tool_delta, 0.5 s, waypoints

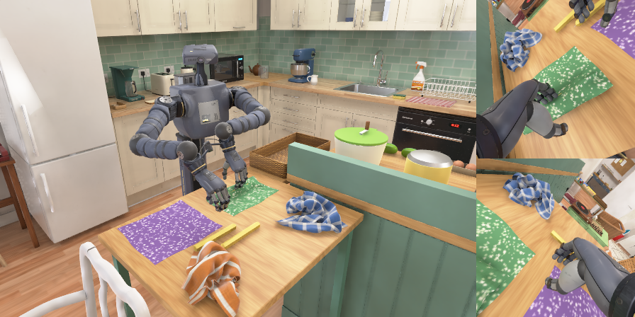R -85 610 1004, 3 100 4, 84 0 -54, 42, tips 15 19 124, 21 75 126, 4 75 125, -13 76 122, -28 78 109. L -41 633 1218, -18 97 18, -69 -25 68, 60, tips 15 -10 124, 21 -85 126, 4 -84 125, -13 -84 122, -28 -86 109. Base. Camera 679, -1 40 92, 100 2 0

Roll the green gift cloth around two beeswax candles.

R500500501500500500501t500500500i500500500m500500500r500500500l500500500 L500517504499500500499t500500500i500501500m499500501r500500500l500501501
